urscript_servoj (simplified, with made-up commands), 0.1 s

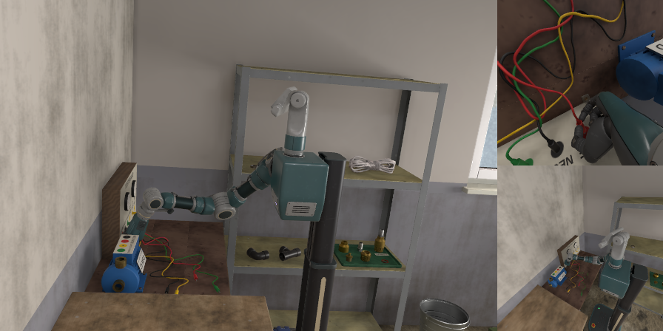R joints 38 23 -32 81 20 -82 -91, 660 -229 80, 58 -62 -53, -1 64 -77, 2, tips 18 34 106, 18 57 108, 6 45 63, -10 43 56, -22 42 50. Torso joints 746. Base. Camera 414 1512 851, -13 -96 -24, -99 11 8
servoj([0.6669, 0.4070, -0.5577, 1.4120, 0.3505, -1.4279, -1.5874])
rq_move(249)
set_thumb([0.018, 0.034, 0.106])
set_index([0.018, 0.057, 0.108])
set_middle([0.006, 0.045, 0.063])
set_ring([-0.010, 0.043, 0.056])
set_little([-0.022, 0.042, 0.050])
set_torso([0.746])
set_base([0.000, 0.000, 0.0000])

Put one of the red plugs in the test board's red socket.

servoj([0.6732, 0.4042, -0.5576, 1.4040, 0.3506, -1.4247, -1.5896])
rq_move(255)
set_thumb([0.019, 0.047, 0.099])
set_index([0.021, 0.044, 0.100])
set_middle([0.006, 0.044, 0.063])
set_ring([-0.011, 0.042, 0.057])
set_little([-0.021, 0.041, 0.051])
set_base([0.000, 0.000, -0.0001])
